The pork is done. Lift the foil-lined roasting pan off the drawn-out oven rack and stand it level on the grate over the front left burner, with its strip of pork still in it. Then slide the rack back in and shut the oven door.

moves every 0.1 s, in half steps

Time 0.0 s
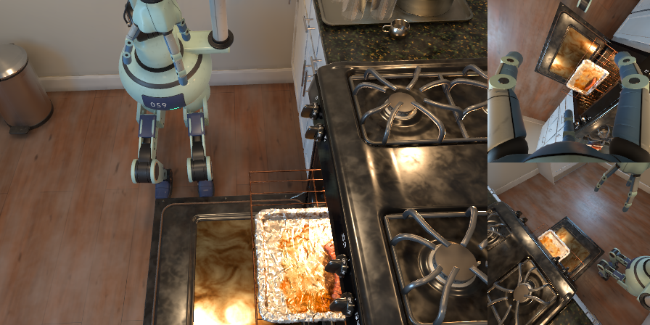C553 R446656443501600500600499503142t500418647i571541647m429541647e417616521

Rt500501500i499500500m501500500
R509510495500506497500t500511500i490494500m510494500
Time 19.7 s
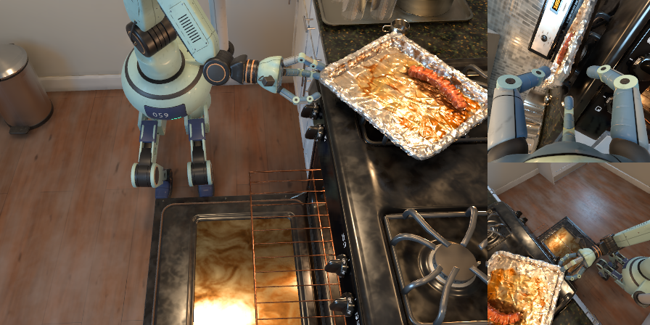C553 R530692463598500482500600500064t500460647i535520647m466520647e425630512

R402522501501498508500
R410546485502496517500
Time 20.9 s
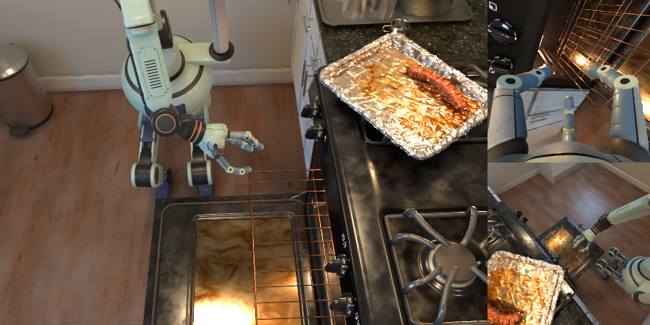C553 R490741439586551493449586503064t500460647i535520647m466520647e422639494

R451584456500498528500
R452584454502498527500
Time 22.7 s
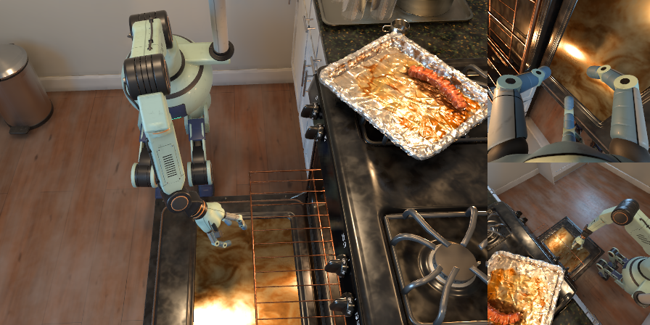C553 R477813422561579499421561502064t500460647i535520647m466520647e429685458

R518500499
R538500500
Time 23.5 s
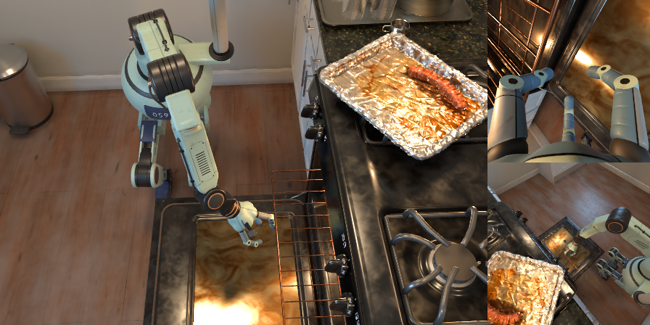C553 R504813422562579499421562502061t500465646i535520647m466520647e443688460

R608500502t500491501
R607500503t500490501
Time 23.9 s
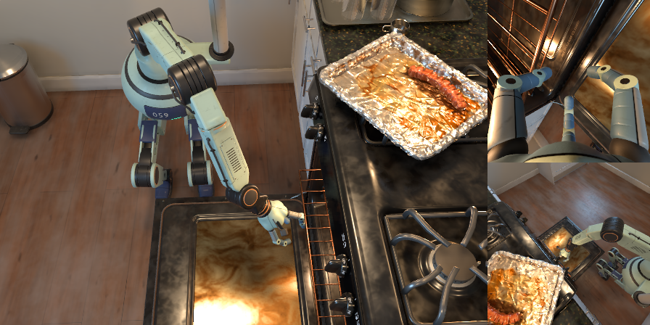C553 R526813423562579499421562502063t500462646i535520647m466520647e455693464

R596498502
R583498502t500491501
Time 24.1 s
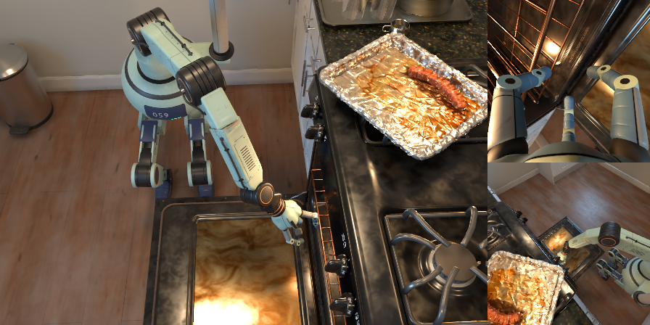C553 R536813424561579499421561502064t500461646i535520647m466520647e460696465

R566496501
R551496500
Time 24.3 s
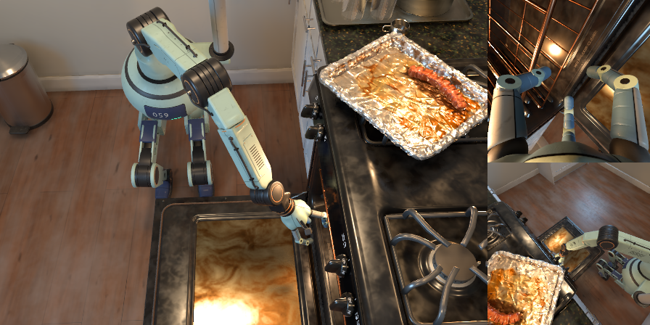C553 R542813424561579499421561502064t500461646i535520647m466520647e464699467

R541496499
R534496499t500491501
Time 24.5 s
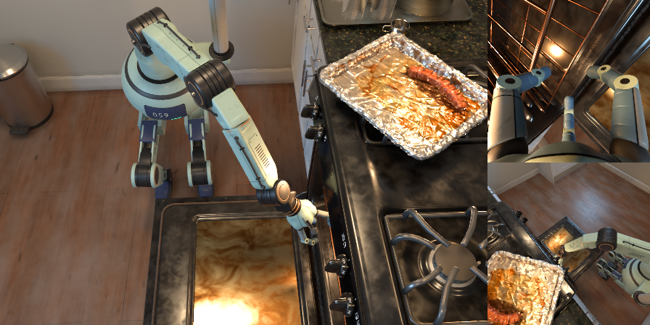C553 R546813424561579499421561502064t500460646i535520647m466520647e466701468

hold
R508498499
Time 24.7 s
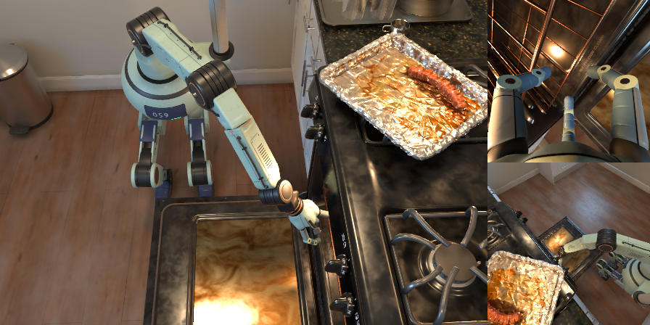C553 R547813424561579499421561502064t500461646i535520647m466520647e467701468

hold
hold
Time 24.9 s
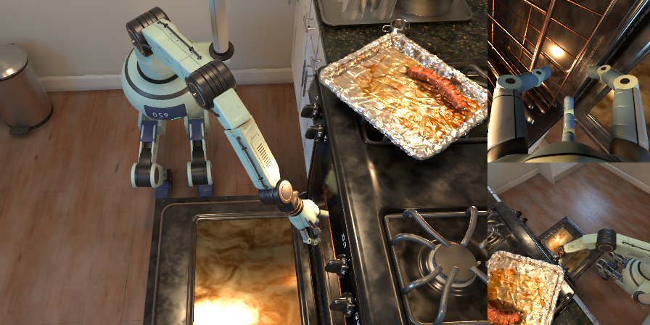C553 R547813424562579499421562502064t500461646i535520647m466520647e467702468

R483496499t500477500i510506500m489506500
R456496498t500462497i520512500m479512500
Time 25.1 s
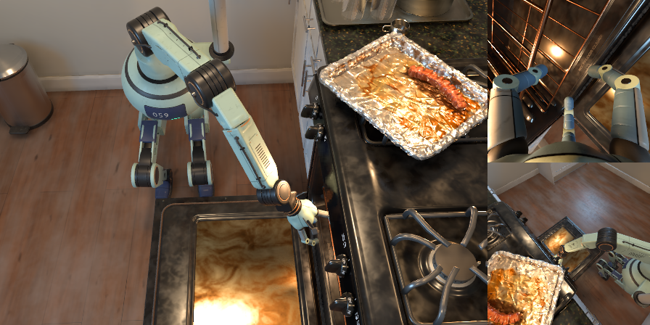C553 R544813424562579498421562502079t500449647i539523647m461523647e466701468

R433496498t500452492i529517500m471517500
R418496497t500455488i524514501m476514501
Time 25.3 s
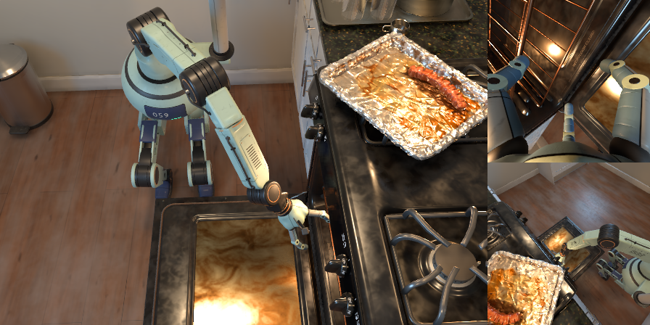C553 R537813423562579498421562502128t500418643i558534648m442534648e462697466

R404496498t500477494i518510499m482510499
R395500501501498498500t500503504i509505499
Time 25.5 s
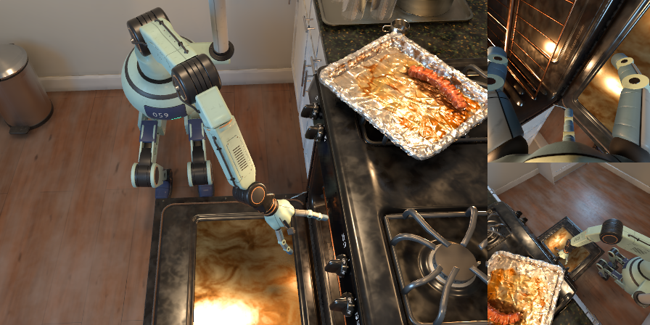C553 R526812423562579498422562501142t500403638i568540647m432540647e457693465

R389502504t500514508m496502499
R390506507502498497500t500512507
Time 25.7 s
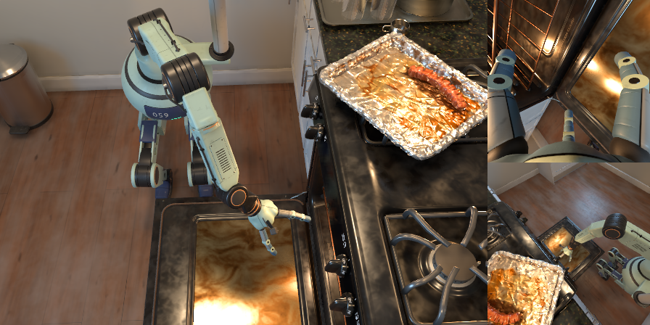C553 R514812424563578498422563501142t500413645i571541647m430541647e451690463

R392508511501498496500t500507503
R393510512502500494500
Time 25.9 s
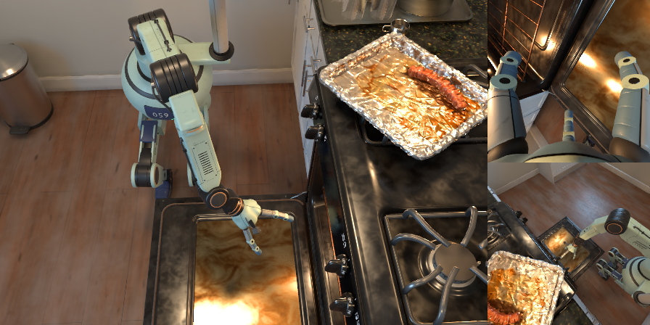C553 R502813425565576499424565501142t500417647i571541647m430541647e444688461

R394514515502500494500
R395516517501498493500
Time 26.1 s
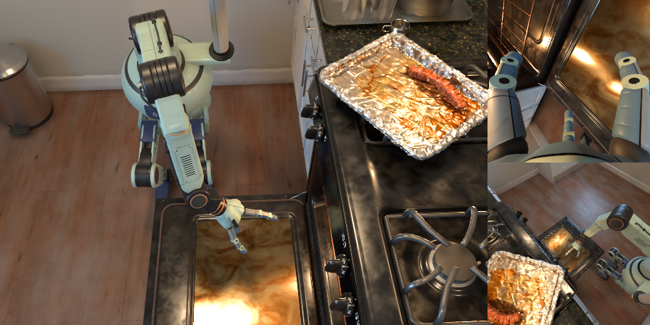C553 R490815426567575499425567501142t500418647i571541647m429541647e437688458

R395516519500498490500
R394518521500498490500
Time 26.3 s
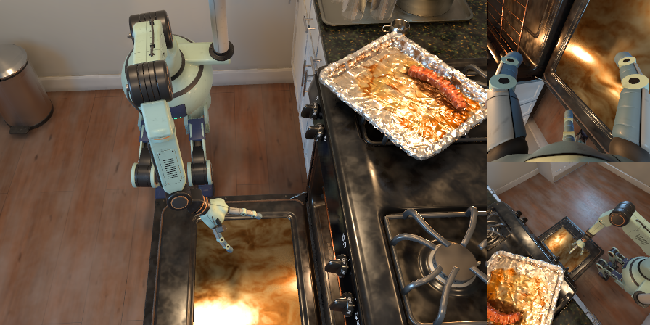C553 R479817428570572499428570500142t500418647i571541647m429541647e430689457

R394518521502498491500
R395518519502498491500
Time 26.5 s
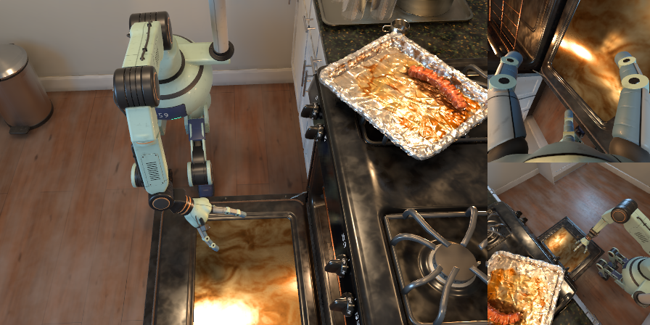C553 R467819431572570499430572500142t500418647i571541647m429541647e422691455

R395518519502498491500
R397518521500498490500
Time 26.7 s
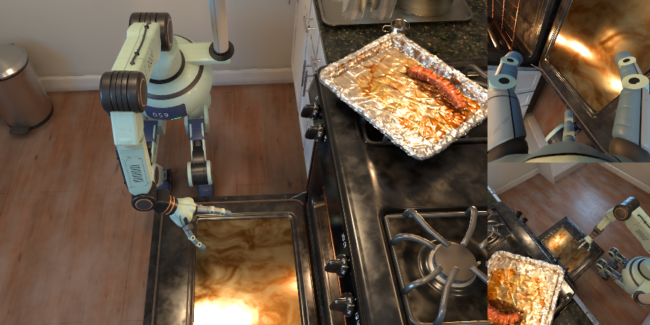C553 R455820433574567500433574500142t500418647i571541647m429541647e413694454

R395520519501498488500
R395518519502498491500
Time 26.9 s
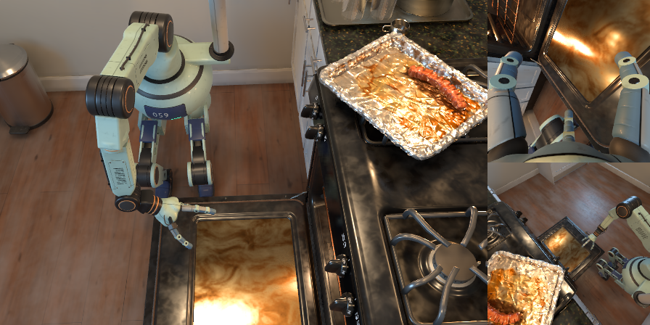C553 R444823435577564500436577500142t500418647i571541647m429541647e404697454

R395518519502498491500
R397518521500498490500
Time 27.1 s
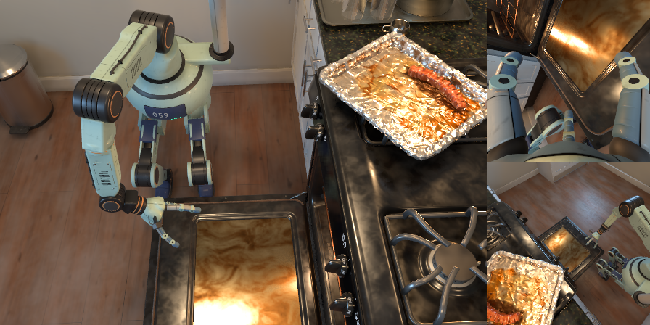C553 R432824437579561501439579499142t500418647i571541647m429541647e395701454

R395520519500498490500
R395520519500498490500
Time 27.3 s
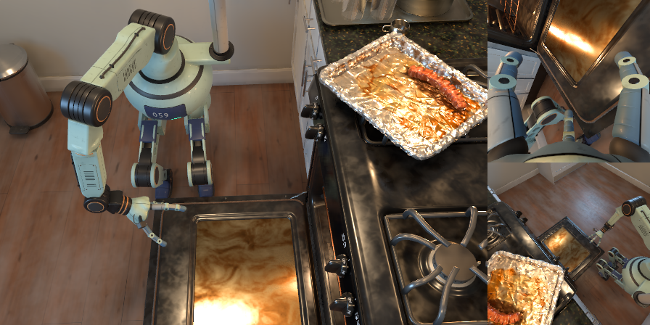C553 R420826439582558502442582499142t500418647i571541647m429541647e386705456

R398522519500498490500
R400530517502500491500
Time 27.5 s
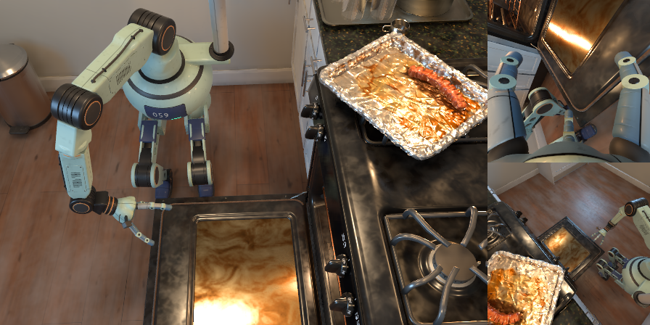C553 R409829442584554502446584498142t500418647i571541647m429541647e377711459

R410548518501500493500
R426566516501498493500
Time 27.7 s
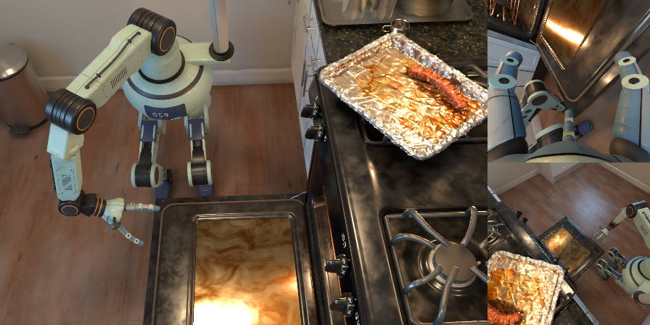C553 R400835444586552502448586499142t500418647i571541647m429541647e370718462

R454586510499498494500
R482600506
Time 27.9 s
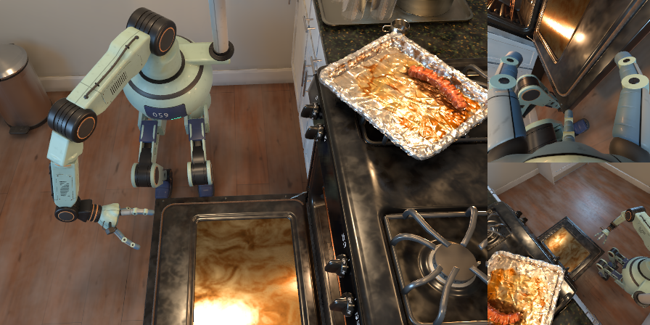C553 R395845444587550503450587498142t500418647i571541647m429541647e367731465

R503596502
R513586500
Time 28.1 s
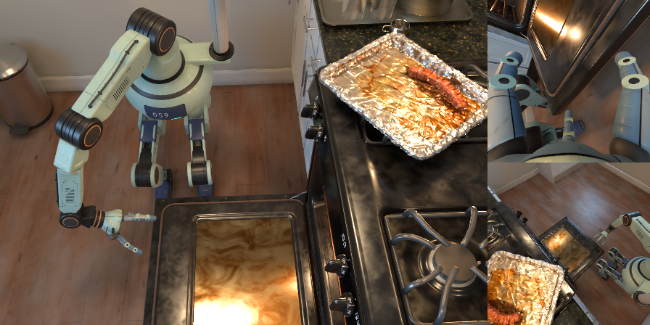C553 R396855445587550504450587498142t500418647i571541647m429541647e367742468

R514572501
R510556500
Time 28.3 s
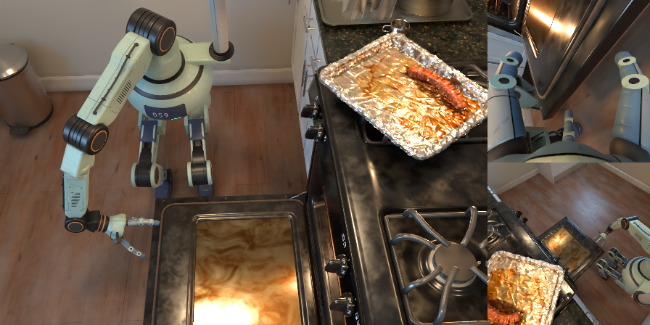C553 R397862445587550504450587498142t500418647i571541647m429541647e369751470

R506532499
hold
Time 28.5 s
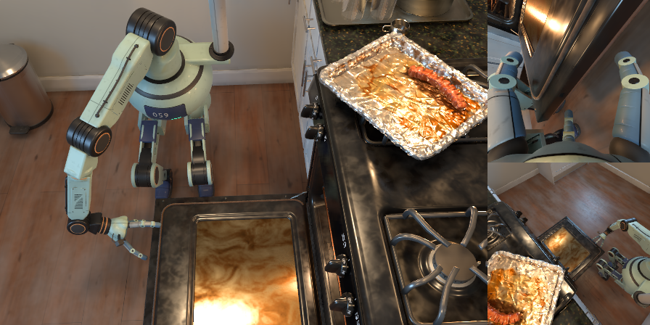C553 R398865445587550503450587498142t500418647i571541647m429541647e370756472

R501500498500502500500
hold
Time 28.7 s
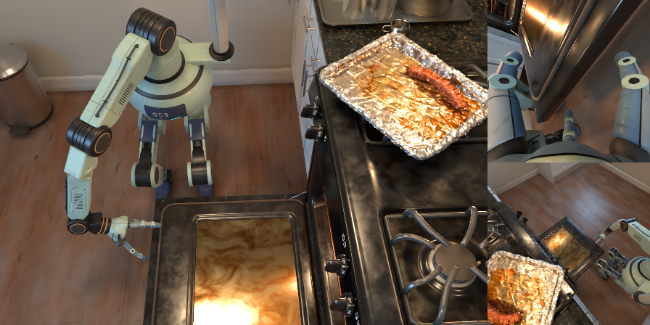C553 R398865445587550503450587498142t500418647i571541647m429541647e370756472

hold
R520512501
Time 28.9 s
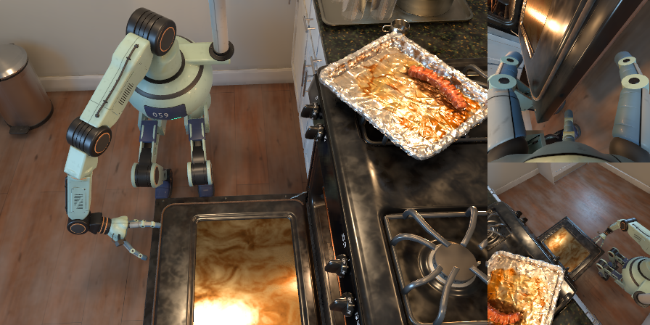C553 R398865445587550503450587498142t500418647i571541647m429541647e370756472

R540522501
R549524503
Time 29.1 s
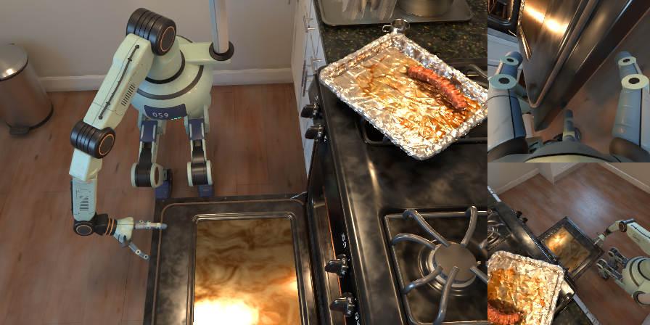C553 R404868445587550503450587498142t500418647i571541647m429541647e372757471

R544518502
R530492501
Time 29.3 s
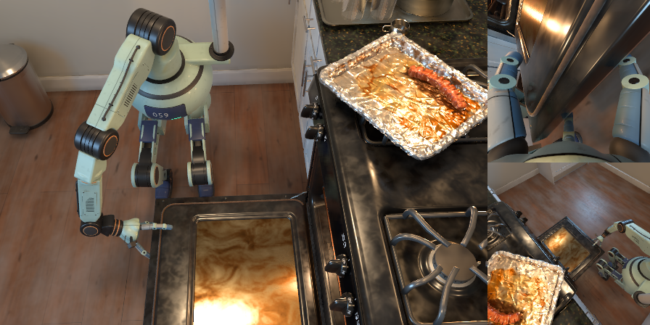C553 R408869445587550503450587498142t500418647i571541647m429541647e375758470

R514462501
R504442498500500497500
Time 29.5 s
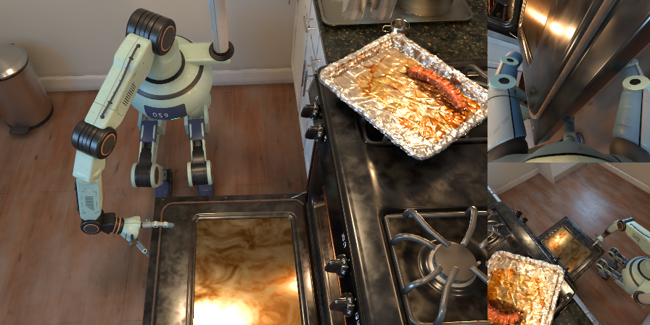C553 R409864445587550502450587499142t500418647i571545646m429545645e375754468

R501434498m500495501
R503422500500498497500i500495501
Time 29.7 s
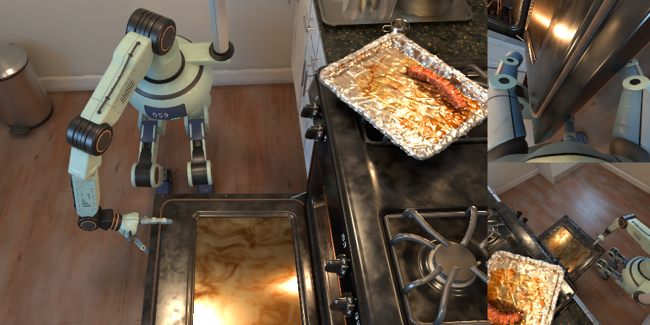C553 R409857445587549502451587498142t500418647i571545646m429545645e374747465

R506410499501498496500i500494501m500494502
R508398499i500493501m500493502
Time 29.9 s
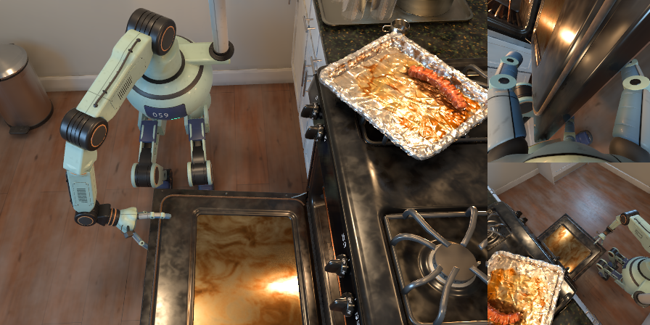C553 R409847445588548502452588499142t500418647i570545646m428545645e373738463

R513390500501500496500i501493501m501492502
R518386499i501492501
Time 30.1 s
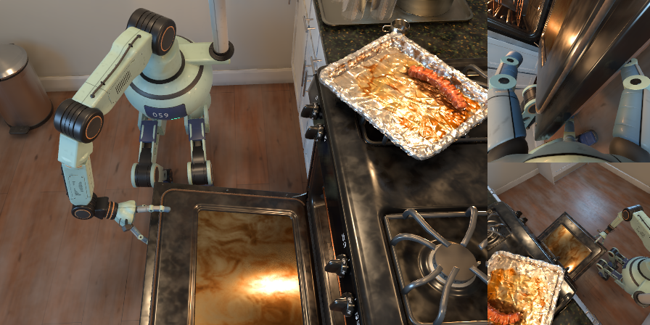C553 R411836445588547502453588499142t500418647i570543646m429544646e373726461

R523386500501498496500i502492501m501491502
R528388500501498496500m501491502
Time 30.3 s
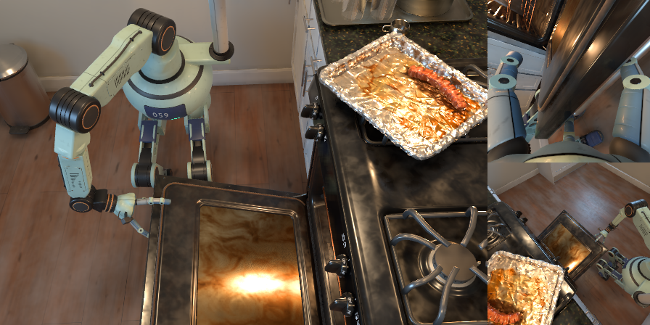C553 R414824445589546502454589499142t500418647i571542646m429543646e375715460

R531388499501498496500
R536388500501498496500i501493501m501492502
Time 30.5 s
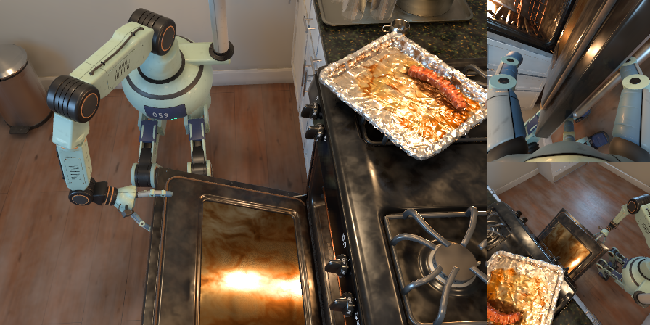C553 R417813445590544502456590499142t500418647i571542646m429542646e377704460

R541390499499498494500m501492502
R546394500499500494500i501493501m501492502
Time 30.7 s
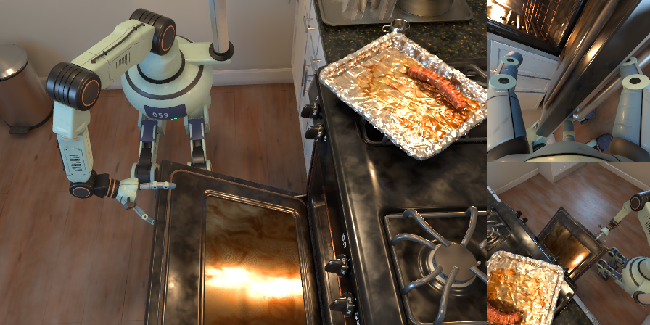C553 R422802446590543502457590498142t500418647i571542646m428542646e380694460

R550394501501500496500m501492502
R554396502502498494500
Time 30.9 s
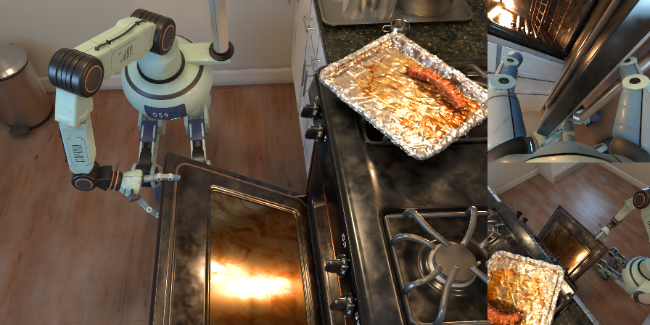C553 R427791446591541502459591499142t500418647i571542646m429543646e385684462

R558400500501498493500
R560404502500498490500i501492501m502490502
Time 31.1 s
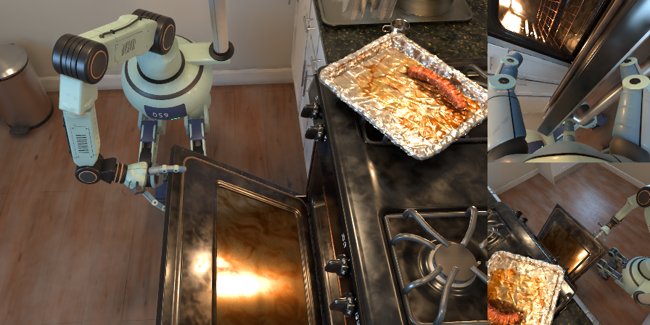C553 R434781446592539503461592499142t500418647i571544646m428544646e390676464

R566406501500500487500
R568410501500500487500i501490502m502488502
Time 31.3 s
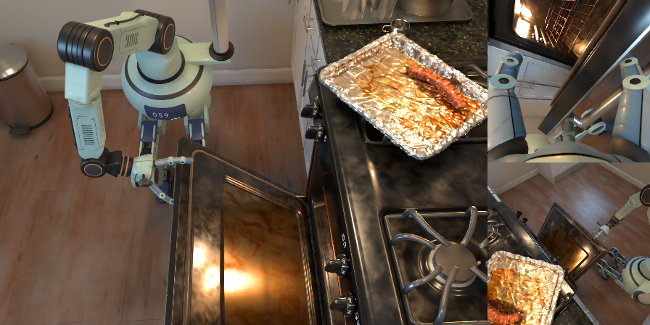C553 R441771446594535502465594499142t500418647i571544646m428544646e394669467

R573412501501500488500i501489502
R580416502500500487500m502487503
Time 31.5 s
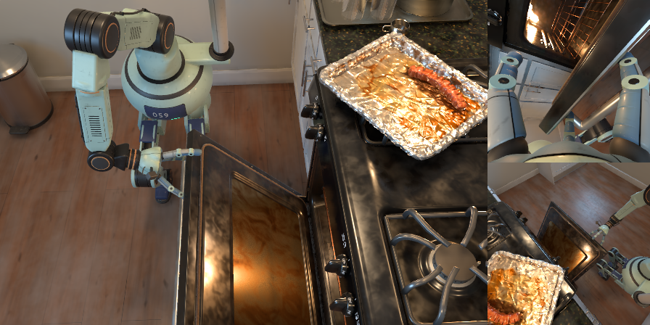C553 R449762447595532503468595499142t500418647i572543646m428544646e400662470

R583422502500500487500i500488502m503486503
R586426501500500487500
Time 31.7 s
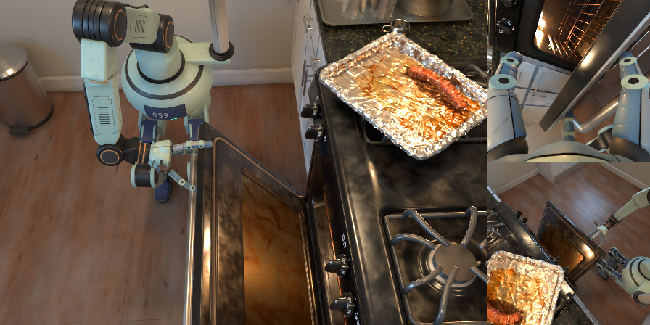C553 R458755447596528503472596499142t500418647i572542646m428542646e405657474

R590430502500500487500i499488502m503486503
R596434502501500486500
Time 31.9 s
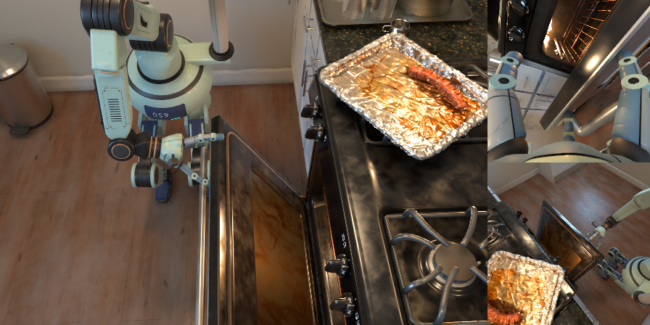C553 R467747447597525503475597499142t500418647i572541646m428541646e410652477

R596438502500500484500m504487503
R598444501498500486500i498490501
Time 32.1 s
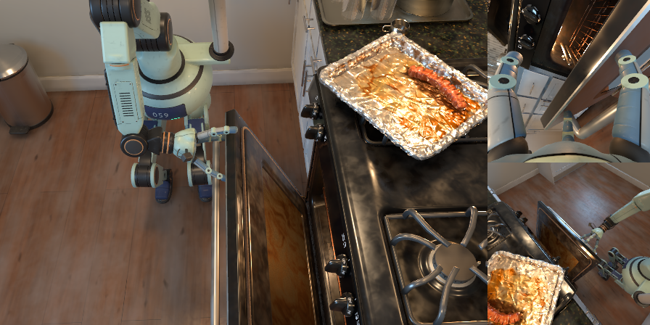C553 R477741447598520503480598499142t500418647i573539647m427539646e415649480

R603450502500500487500
R606454502500500487500m505491503
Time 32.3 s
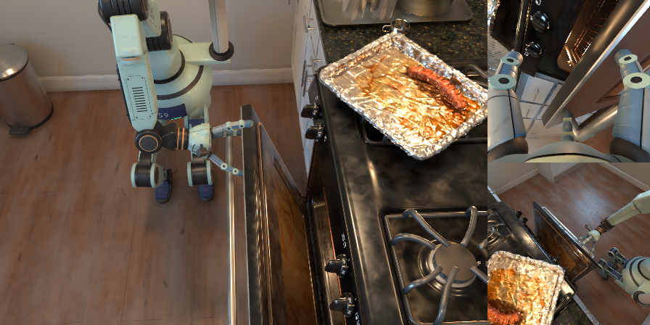C553 R488736448599517503483599499142t500418647i573538646m427538647e419647482

R603460502500500487500i497493502
R603464502500500487500
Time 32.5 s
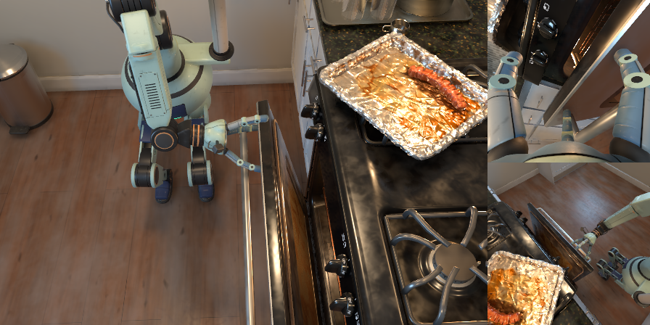C553 R499732448599513504487599500142t500418647i573537646m428536647e424647484

R600472503500502490500m505494503
R588478501499502492500i496495502
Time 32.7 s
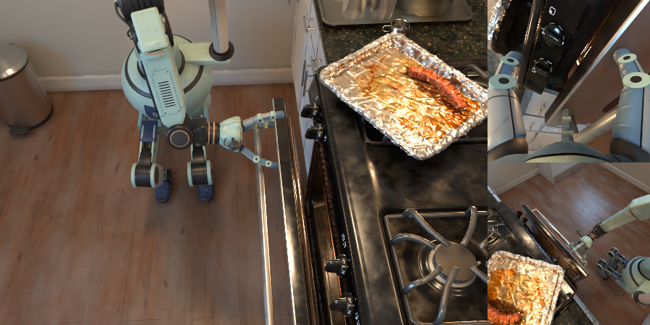C553 R510729449599510504490599500142t500418647i573536647m428536648e428647484

R576484501499502492500m504496502
R563490501501500493500i497497502
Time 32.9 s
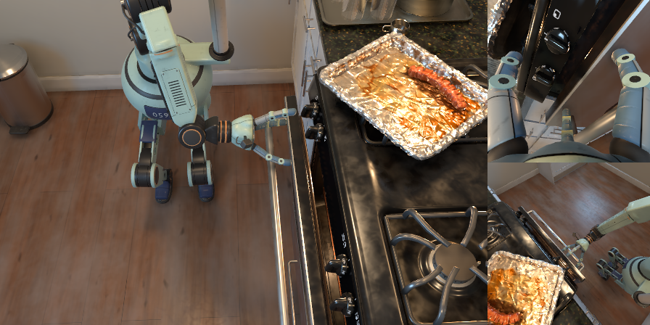C553 R517727449600508503492600499142t500418647i571535647m429535648e431647485

R557494502501500493500i498498502m503498501
R548496500i499500501m502502500
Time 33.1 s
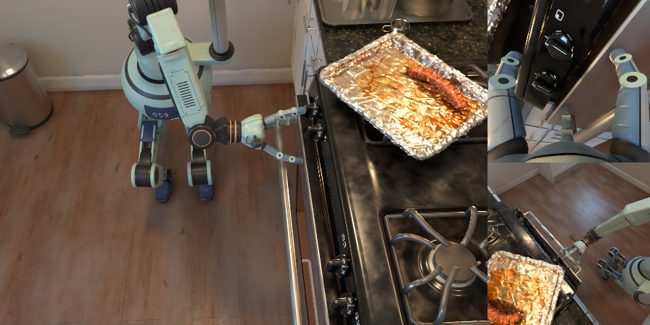C553 R523726449600505504495600500141t500418647i570533648m432533649e435649484

R538498500500502497500i500506499m499507498
R533498500500502497500i501507498m497507498
